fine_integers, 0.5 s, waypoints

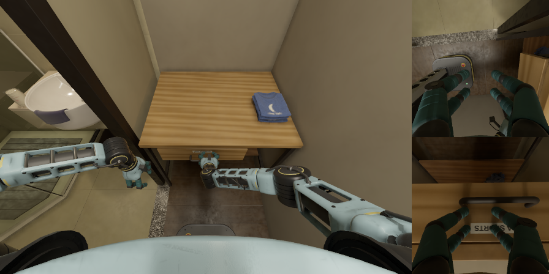R 505 -14 90, 77 0 -64, 0 100 0, 37, tips 18 -26 131, 19 26 131, -19 26 131, -19 -26 131. L 339 266 222, 0 0 -100, 99 -10 0, 36, tips 18 26 131, 19 -26 131, -19 -27 131, -19 27 131. Base. Head 0 55. Camera 124 2 827, 57 0 -82, 0 -100 0
50499,-1436,8988,35,22624,42,3664,1834,-2650,13096,1857,2634,13108,-1857,2620,13122,-1857,-2614,13093,33857,26564,22218,23309,21039,0,3570,1848,2595,13089,1857,-2595,13129,-1857,-2660,13091,-1857,2661,13097,0,0,0,3,9600

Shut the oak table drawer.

51039,-1416,8920,61,22647,33,3674,1836,-2676,13072,1857,2627,13114,-1857,2635,13145,-1857,-2646,13100,33886,26572,22202,23311,21041,-1,3546,1848,2615,13093,1857,-2605,13123,-1857,-2702,13056,-1857,2704,13042,-7,6,0,5,9600
